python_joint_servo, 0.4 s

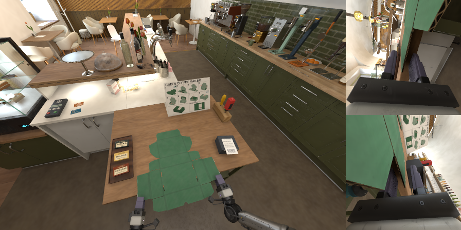R joints 10 47 -74 83 -94 -61 56, 401 -304 903, 99 16 0, 0 0 100, 30. L joints 26 34 -111 91 -72 -92 38, 323 169 903, 100 -8 0, 0 0 -100, 28. Torso joints 568. Base. Head -4 49. Camera 238 -6 1715, 66 -5 -75, -7 -100 0
right.servo_j([0.171, 0.825, -1.288, 1.454, -1.644, -1.061, 0.977])
right.gripper.move(0.030)
left.servo_j([0.449, 0.595, -1.938, 1.583, -1.257, -1.609, 0.668])
left.gripper.move(0.028)
torso.move(0.568)
base.move(0.000, 0.000, 0.000)
head.move(-0.074, 0.848)

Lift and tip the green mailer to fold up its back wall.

right.servo_j([0.179, 0.819, -1.285, 1.445, -1.641, -1.051, 0.979])
right.gripper.move(0.000)
left.servo_j([0.454, 0.595, -1.933, 1.580, -1.251, -1.598, 0.669])
left.gripper.move(0.000)
